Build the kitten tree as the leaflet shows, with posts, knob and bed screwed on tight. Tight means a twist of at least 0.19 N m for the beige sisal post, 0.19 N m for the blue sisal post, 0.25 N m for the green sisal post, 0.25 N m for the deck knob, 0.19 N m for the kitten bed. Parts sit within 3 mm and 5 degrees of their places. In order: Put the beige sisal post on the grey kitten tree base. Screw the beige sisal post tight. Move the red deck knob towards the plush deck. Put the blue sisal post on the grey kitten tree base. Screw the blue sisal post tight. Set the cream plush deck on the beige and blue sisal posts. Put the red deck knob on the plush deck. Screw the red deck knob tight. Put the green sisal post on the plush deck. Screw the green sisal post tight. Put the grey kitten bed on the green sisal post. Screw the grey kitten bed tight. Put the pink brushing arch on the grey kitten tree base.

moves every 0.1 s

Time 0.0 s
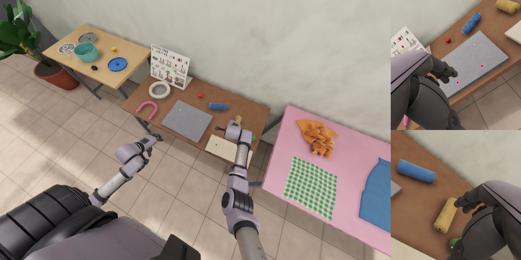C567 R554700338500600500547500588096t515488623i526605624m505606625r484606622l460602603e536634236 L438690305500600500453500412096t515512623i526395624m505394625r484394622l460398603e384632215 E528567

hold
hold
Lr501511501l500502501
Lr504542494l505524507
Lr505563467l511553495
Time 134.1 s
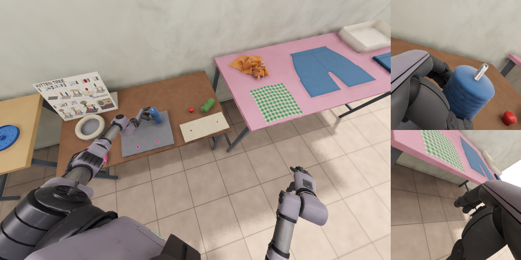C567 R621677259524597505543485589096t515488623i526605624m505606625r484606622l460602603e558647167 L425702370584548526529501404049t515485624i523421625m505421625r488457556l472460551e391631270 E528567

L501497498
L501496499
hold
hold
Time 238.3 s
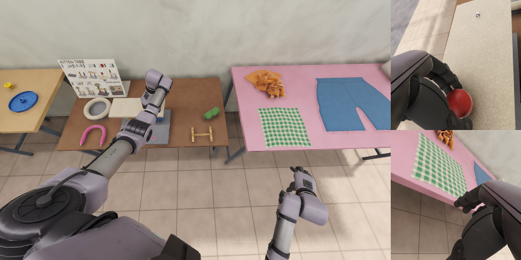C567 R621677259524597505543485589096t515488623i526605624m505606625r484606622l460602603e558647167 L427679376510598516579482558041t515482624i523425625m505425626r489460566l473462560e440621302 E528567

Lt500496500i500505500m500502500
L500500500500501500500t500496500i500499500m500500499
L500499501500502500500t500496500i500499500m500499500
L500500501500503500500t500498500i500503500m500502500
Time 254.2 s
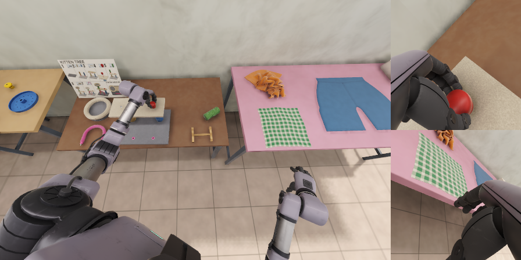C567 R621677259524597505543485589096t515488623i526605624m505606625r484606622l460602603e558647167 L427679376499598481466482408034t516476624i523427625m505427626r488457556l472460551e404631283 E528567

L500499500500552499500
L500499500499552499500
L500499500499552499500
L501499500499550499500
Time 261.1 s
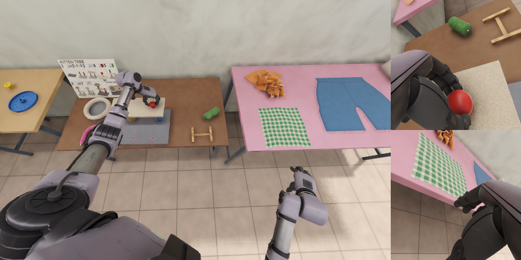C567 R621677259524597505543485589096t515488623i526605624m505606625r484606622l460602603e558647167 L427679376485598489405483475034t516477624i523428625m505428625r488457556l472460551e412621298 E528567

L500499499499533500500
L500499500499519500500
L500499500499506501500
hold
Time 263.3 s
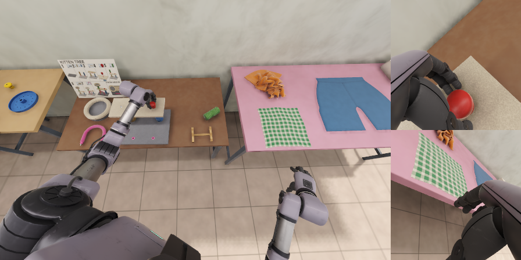C567 R621677259524597505543485589096t515488623i526605624m505606625r484606622l460602603e558647167 L427679376506598482495482402049t515485624i523421626m505421625r489460565l473463559e405632281 E528567

L500501500500446500500
L500501499500447501500
L499500500500448501500
L499500499500447501500
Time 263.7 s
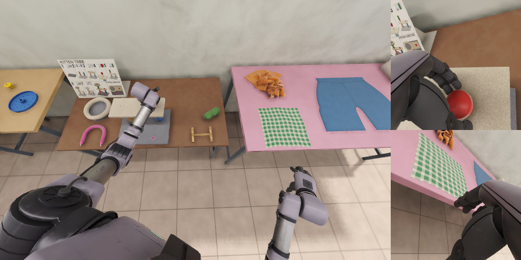C567 R621677259524597505543485589096t515488623i526605624m505606625r484606622l460602603e558647167 L427679376518598492566482427049t515485624i523421626m505421625r489460566l473463559e417637281 E528567

L500500499499447501500
L501501499499447501500
L500500499499448501500
L500500499499448501500
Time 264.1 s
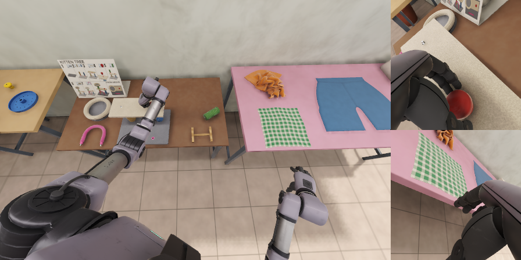C567 R621677259525597505543485589096t515488623i526605624m505606625r484606622l460602603e558647167 L427679376519598507598481495049t515485624i523421626m505421625r489460566l473463559e431634288 E528567

L501500499499447501500
L501499499499452501500
L501499499499461501500
L501500499499474500500
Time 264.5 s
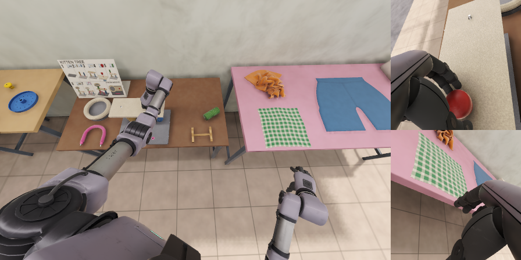C567 R621677259524597505543485589096t515488623i526605624m505606625r484606622l460602603e558647167 L427679376511598516582482555049t515485624i523421626m505421625r489460566l473463559e440623300 E528567

L501500499499488500500
L500500499
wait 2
Lt500497500i500504499m500503500
L500499500500501500500t500495500i500505499m500505500
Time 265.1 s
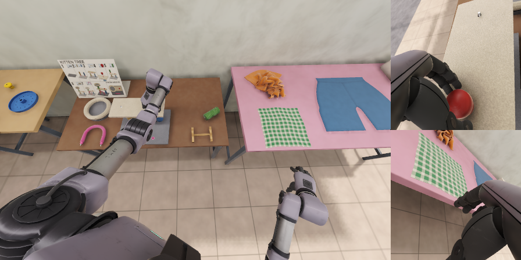C567 R621677259524597505543485589096t515488623i526605624m505606625r484606622l460602603e558647167 L427679376510598516578483560048t515485624i523422625m505422625r489460566l473463559e441621302 E528567

Li500505500m500505500
L500500500500501500500t500496500i500504500m500505500
L500500500500501500500t500496500i500504500m500499500
L500500501500502500500i500499500m500499500
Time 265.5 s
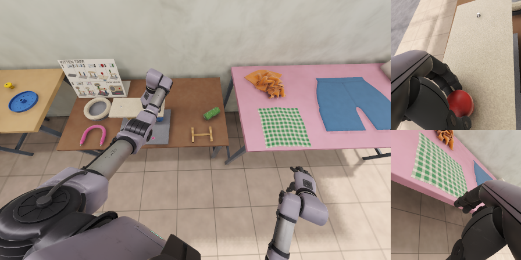C567 R621677259524597505543485589096t515488623i526605624m505606625r484606622l460602603e558647167 L427679376510598516579483559038t515479624i523427625m505426625r489460566l473463559e441621302 E528567

L500500501500503500500t500497500
L500500500500505500500i500502500m500503500
L500501500500510500500t501491498i499506499m500507498r500500498l500500499
L500501500500517500500t502484496i499510498m500510497r500500497l500500497
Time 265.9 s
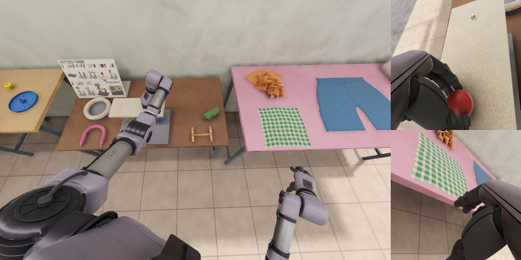C567 R621677259524597505543485589096t515488623i526605624m505606625r484606622l460602603e558647167 L427679376511598515584483551036t515478624i523426625m505426625r489460565l473463559e440623300 E528567

L500500501500529500500t501482495m500509497r500500497
L500500501500540499500t501482495i499510498m500510497r500500497l500500498
L500500501500547499500t501482496r500500497l500500498
L500500501500550500500l500500498
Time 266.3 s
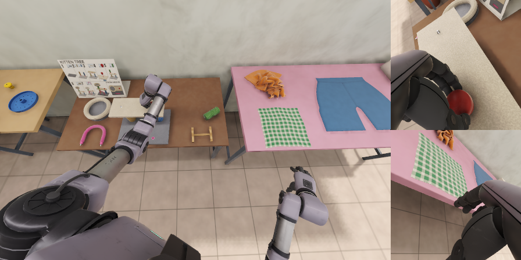C567 R621677259524597505543485589096t515488623i526605624m505606625r484606622l460602603e558647167 L427679376518598506598482500034t515476624i523427625m505427625r489460561l473463556e434632291 E528567

L500500501501551500500r500499497l500500498
L500500501501552499500
L501500501500551499500t501482495r500499497l500499498
L501500501500552500500
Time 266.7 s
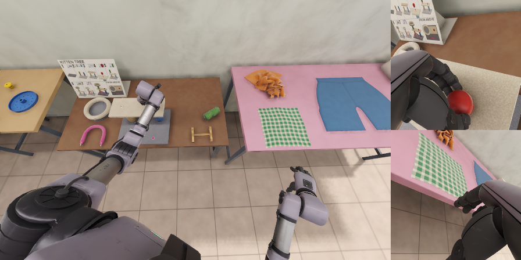C567 R621677259524597505543485589096t515488623i526605624m505606625r484606622l460602603e558647167 L427679376517598492571482432034t515476624i523427625m505427625r488459558l473462553e421637282 E528567

L501500501500552499500
L501500501500551499500r500499499l500499499
L501500501500552499500
L501500500500552499500
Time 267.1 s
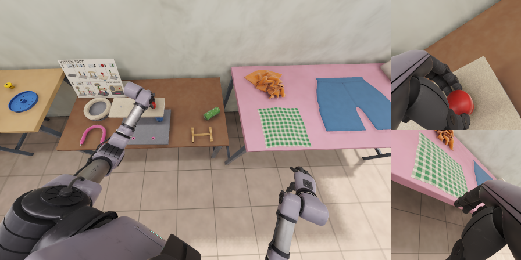C567 R621677259524597505543485589096t515488623i526605624m505606625r484606622l460602603e558647167 L427679376506598483503482402034t515476624i523427625m505427625r488458556l473461552e408634280 E528567

L501500500499552499500r500499500l500499499
L501500500499551499500
L501500500499551499500
L501500500499553499500
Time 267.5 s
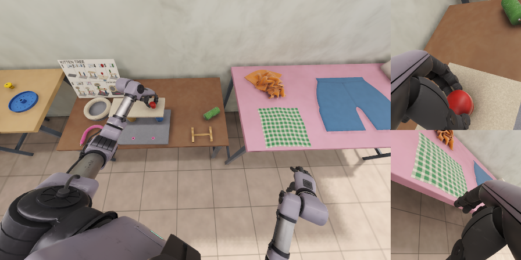C567 R621677259524597505543485589096t515488623i526605624m505606625r484606622l460602603e558647167 L427679376492598482434482427034t515477624i523428625m505427625r488457556l472460551e404627288 E528567

L500500500499552499500
L500500499500551499500
L501499499500543500500
L501499499499532500500
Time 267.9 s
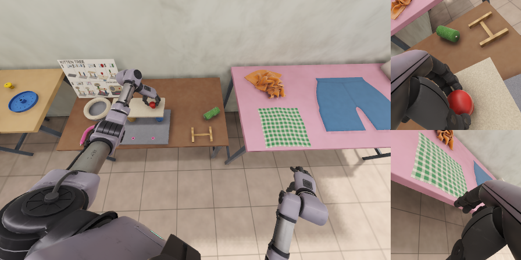C567 R621677259524597505543485589096t515488623i526605624m505606625r484606622l460602603e558647167 L427679376484598492402483490034t516477624i523428625m505427625r488457556l472460551e415619301 E528567

L501499500499518500500
Lt499481495m500508498
L500499500499501501500
hold
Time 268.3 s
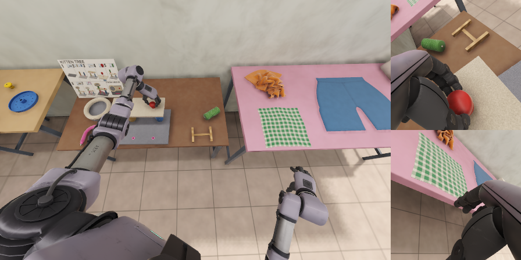C567 R621677259524597505543485589096t515488623i526605624m505606625r484606622l460602603e558647167 L427679376482598494402483506034t514476624i523428625m505427625r488457556l472460551e419615305 E528567

hold
Lt501486497i500507499m500507498
L500500501500499500500t500495500i500502500m500502500
L500500501500498500500t500501500i500499500m500499500
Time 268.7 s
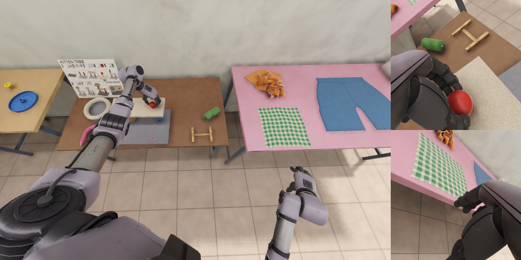C567 R621677259524597505543485589096t515488623i526605624m505606625r484606622l460602603e558647167 L427679376483598493402483505036t514478624i523427625m505427625r488457556l472460551e419615305 E528567

L500500501500496501500
L500500500500491501500i500499500m500499500
L500500500500484500500t500500499i500499500m500499500
L499500500500472500500t500502500i500497500m500497500
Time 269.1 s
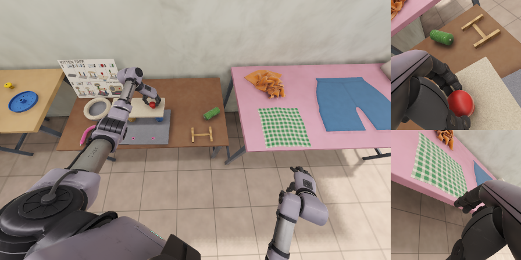C567 R621677259524597505543485589096t515488623i526605624m505606625r484606622l460602603e558647167 L427679376483598490403482486039t514479624i523425625m505425625r488457556l472460551e416618302 E528567

L499501500500461500500t500507500i500495500m500495500r500501503l500501502
L500501500500454500500t501506500i500495500m500497500r500502506l501502505
L499501500501449500500t501504500i500498500r500503507l501502505
L499500500501448499500r500502506l500501505
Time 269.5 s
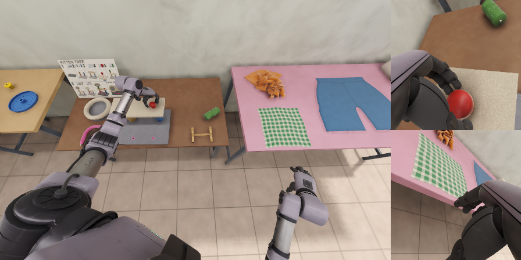C567 R621677259524597505543485589096t515488623i526605624m505606625r484606622l460602603e558647167 L427679376493598482435481426049t515485624i523421625m505421625r489460563l473462556e405626290 E528567

L499500500501447499500l500500504
L500501501500448500500r500500502
L500501500500447500500
L499500500500448501500r500500501
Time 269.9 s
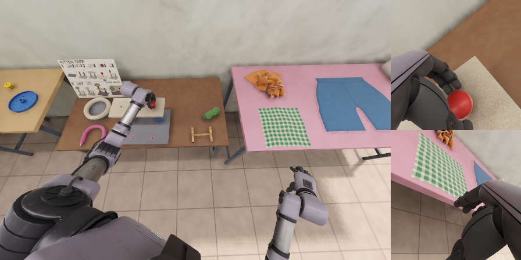C567 R621677259524597505543485589096t515488623i526605624m505606625r484606622l460602603e558647167 L427679376508598482505482402049t515485624i523421625m505421625r489460565l473462559e406633281 E528567

L499500499500447501500
L500501499500447501500
L499501499500447501500
L500500499500447501500
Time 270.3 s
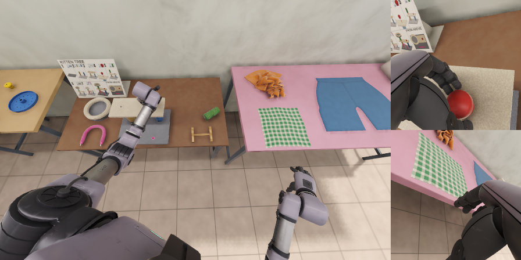C567 R621677259524597505543485589096t515488623i526605624m505606625r484606622l460602603e558647167 L427679376519598494572482434049t515485624i523421625m505421625r489460566l473462559e418637281 E528567

L500500499499447501500
L500501499499447501500
L501500499499447501500
L501500499499447501500
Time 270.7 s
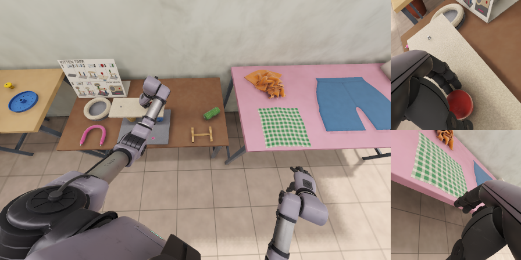C567 R621677259525597505543485589096t515488623i526605624m505606625r484606622l460602603e558647167 L427679376518598509598482505049t515485624i523421625m505421625r489460566l473462559e432633290 E528567

L501500499499450501500
L501500499499456500500
L501499499499467500500
L500499499499481501500
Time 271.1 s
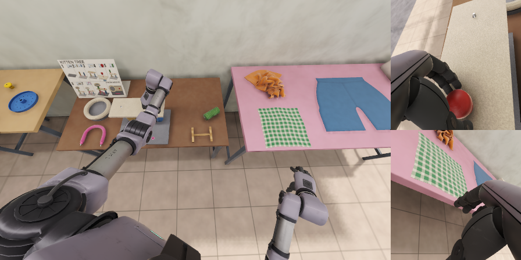C567 R621677259524597505543485589096t515488623i526605624m505606625r484606622l460602603e558647167 L427679376510598517579482558049t515485624i523421625m505421625r489460566l473462559e440622301 E528567

hold
hold
hold
L500500500t500498500i500501500m500502500
L500500500500501499500t500495500i500505500m500505500
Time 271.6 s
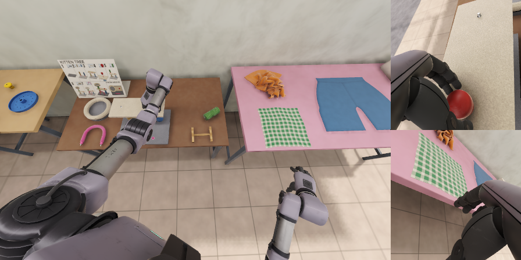C567 R621677259524597505543485589096t515488623i526605624m505606625r484606622l460602603e558647167 L427679376509598516579483559049t515485624i523421625m505422625r489460566l473462559e441621302 E528567

hold
L500500500500501500500t500496500i500505500m500505500
Lt500496500i500504500m500499500
L501500500500502500500i500504500m500499500
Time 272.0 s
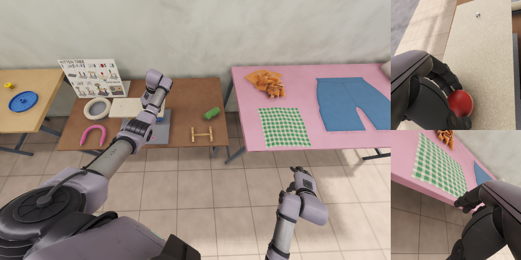C567 R621677259524597505543485589096t515488623i526605624m505606625r484606622l460602603e558647167 L427679376510598516579482558039t515480624i523426625m505426625r489460566l473462559e441621302 E528567

L500500500500503500500t500497500i500499500
L500500500500505500500t500497500
L500500501500510500500t500499500i500502500m500502500
L500500500500517500500t500494499i500506499m500504499r500500498l500500499
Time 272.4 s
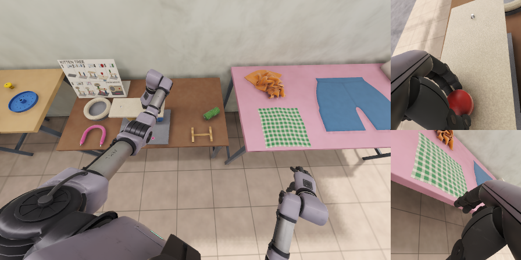C567 R621677259524597505543485589096t515488623i526605624m505606625r484606622l460602603e558647167 L427679376511598515584482551038t515478624i523425625m505425625r489460566l473462559e440623300 E528567

L500501500500529500500t500490498i499509499m500507498r500500497l500500497
L500501501500539500500t500488497m500507498r500500497
L500500501500547500500t500487497r500500497l500500498
L500501501500551499500t501485496i499508498m500507498r500500497l500500498
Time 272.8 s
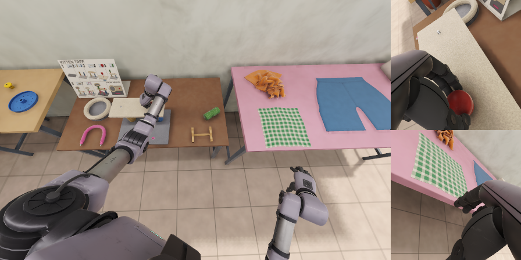C567 R621677259524597505543485589096t515488623i526605624m505606625r484606622l460602603e558647167 L427679376517598507598483500035t515477624i523427625m505426625r489460562l473462556e434632291 E528567

L500501501500551499500t501484496i499510498m500508498r500500497l500500498
L500500501500552500500t501483496r500500497l500500498
L501500501501552500500r500499497l500499498
L501500501500553499500l500499498
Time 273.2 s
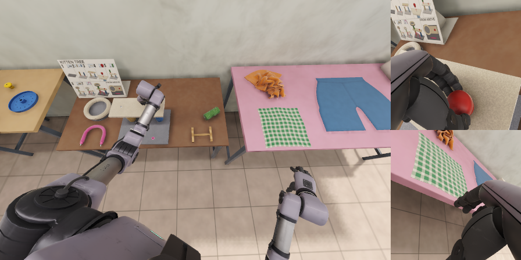C567 R621677259524597505543485589096t515488623i526605624m505606625r484606622l460602603e558647167 L427679376516598493571483432034t515477624i523428625m505427625r489460558l473462554e421637282 E528567

L501500501500552499500
L501500501500551499500r500499499l500499498
L501500500500552499500
L501500500499553499500
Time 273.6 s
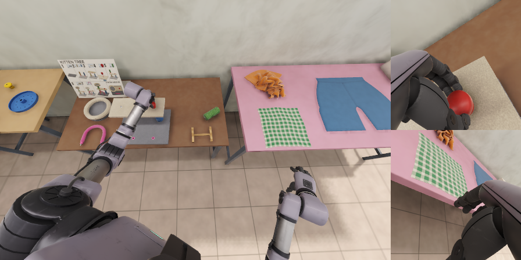C567 R621677259524597505543485589096t515488623i526605624m505606625r484606622l460602603e558647167 L427679376506598483504482402034t515477624i523428625m505427625r488458557l472460551e408634280 E528567

L501500500499552499500r500499499l500499499
L501500500499551498500
L500500500499552498500
L500500500500553499500
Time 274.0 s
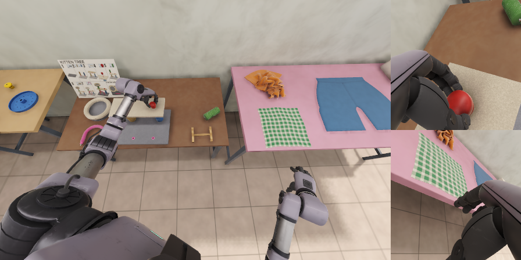C567 R621677259524597505543485589096t515488623i526605624m505606625r484606622l460602603e558647167 L427679376493598482434482427034t515477624i523428625m505427625r488457556l472460550e404627288 E528567

L500500499500552500500
L501500499499550500500
L501500500499544500500
L500500499499533500500
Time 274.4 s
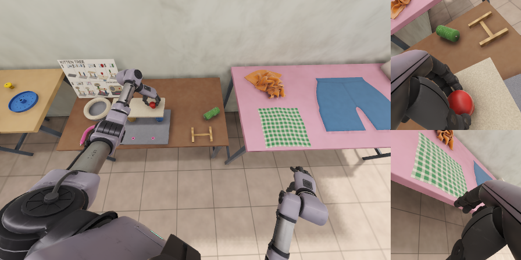C567 R621677259524597505543485589096t515488623i526605624m505606625r484606622l460602603e558647167 L427679376483598492402483489034t516477624i523428625m505427625r488457556l472460550e415619301 E528567

L500499499499519500500
hold
hold
hold
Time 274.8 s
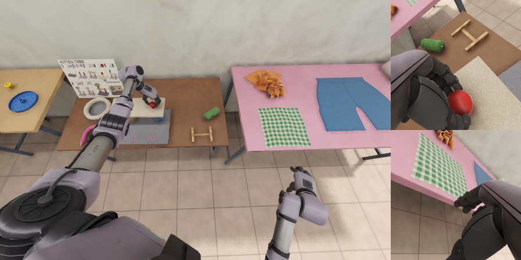C567 R621677259524597505543485589096t515488623i526605624m505606625r484606622l460602603e558647167 L427679376482598494402483506034t516477624i523428625m505427625r488457556l472460550e419615305 E528567

Lt500486497i500507499m500505499
L500500501500499501500t500495499i500502499m500502499
L500500501500497500500t500501500i500499500m500499500
L500500500500496500500
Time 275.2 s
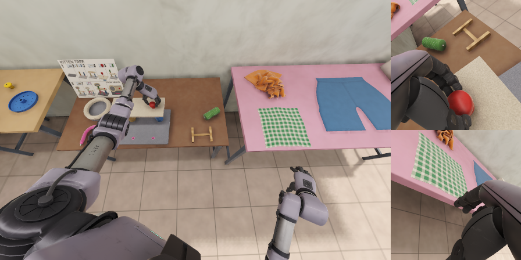C567 R621677259524597505543485589096t515488623i526605624m505606625r484606622l460602603e558647167 L427679376483598493402483503037t515478624i523427625m505426625r488457556l472460550e419615305 E528567

L500500500500491500500i500499500m500499500
L500500500500485499500t500501500i500499500m500499500
L499500500500472498500t500502500i500497500m500497500
L499501501501461498500t500507500i500495500m500495500r500501503l500501503
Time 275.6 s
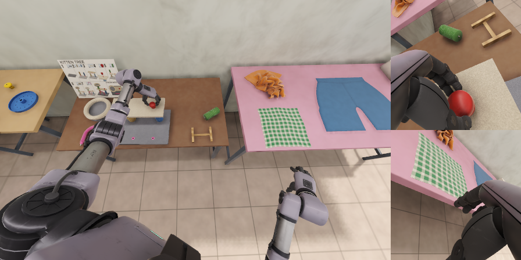C567 R621677259524597505543485589096t515488623i526605624m505606625r484606622l460602603e558647167 L427679376486598489405484473041t515480624i523424625m505424625r488457556l472460550e413620299 E528567

L499501500501452498500t500506500r500502506l501502505
L499501500502447497500m500498500r500503507l501502506
L499500500503446497500t500501500r500501505l500501505
L499500499503447498500r500500504l500501504
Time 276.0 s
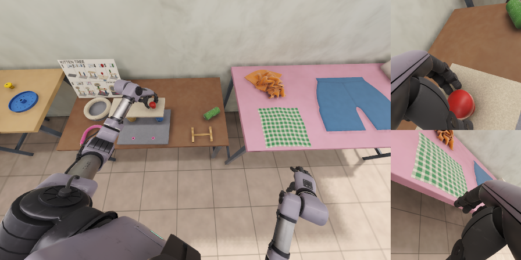C567 R621677259524597505543485589096t515488623i526605624m505606625r484606622l460602603e558647167 L427679376500599486451487414050t515485624i523421625m505421625r489460564l473462557e401628284 E528567

L500501499504446499500
L500501499504446500500r500500502
L500500499504446500500
L500500500504446501500
